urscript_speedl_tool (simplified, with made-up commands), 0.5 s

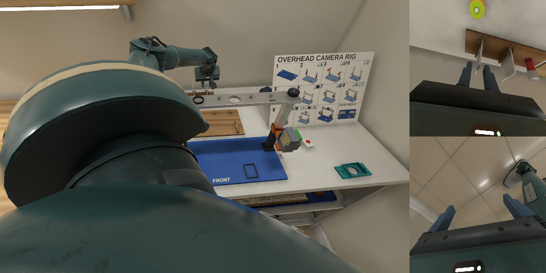R 270 897 -332, 1 100 -1, -94 1 33, 110. L 9 470 774, -1 87 50, -100 3 -8, 26. Base. Head 60 49. Camera 1327, 0 75 66, 100 0 0

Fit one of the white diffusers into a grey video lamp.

right: speedl(in_tool([0.000, 0.000, 0.000, 0.00, 0.00, 0.00]), a=5)
right: rq_move(0)
left: speedl(in_tool([0.000, 0.000, 0.000, 0.00, 0.00, 0.00]), a=5)
left: rq_move(255)
set_base([0.000, 0.000, 0.000])
set_head([0.00, 0.00])
